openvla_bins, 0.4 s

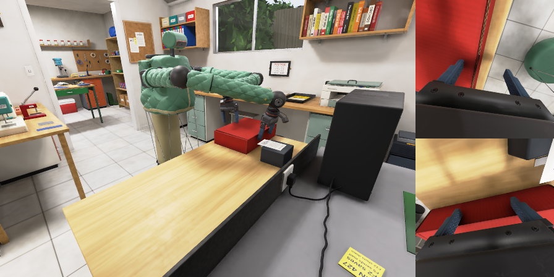R 322 -20 1066, -13 85 51, -68 30 -67, 110. L 148 -114 1227, 14 95 28, -72 -9 69, 90. Base. Camera 468, -2 -92 -39

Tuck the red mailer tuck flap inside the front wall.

128 128 128 128 128 128 255 128 131 130 129 128 129 209 128 128 128
